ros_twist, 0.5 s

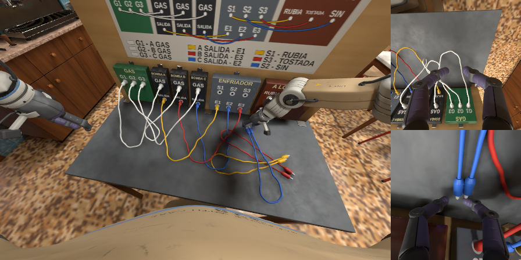R 521 -292 16, 34 4 -94, -13 99 0, 27, tips 0 -22 146, 0 21 146. L 340 363 241, 21 -4 -98, 17 99 0, 27, tips 0 22 146, 0 -22 146. Base. Head 0 54. Camera 92 1 568, 58 0 -81, 0 -100 0

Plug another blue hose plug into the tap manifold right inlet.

right_twist: {linear: {x: -0.025, y: -0.002, z: 0.000}, angular: {x: 0.00, y: 0.00, z: 0.00}}
right_gripper: {position: 0.029}
right_thumb: {thumb_x: 0.000, thumb_y: 0.000, thumb_z: 0.002}
right_index: {index_x: 0.000, index_y: 0.002, index_z: 0.001}
left_twist: {linear: {x: 0.000, y: 0.000, z: 0.000}, angular: {x: 0.00, y: 0.00, z: 0.00}}
left_gripper: {position: 0.027}
left_thumb: {thumb_x: 0.000, thumb_y: 0.000, thumb_z: 0.000}
left_index: {index_x: 0.000, index_y: 0.000, index_z: 0.000}
cmd_vel: {linear: {x: 0.000, y: 0.000}, angular: {z: 0.000}}
head: {pan: 0.00, tilt: 0.00}
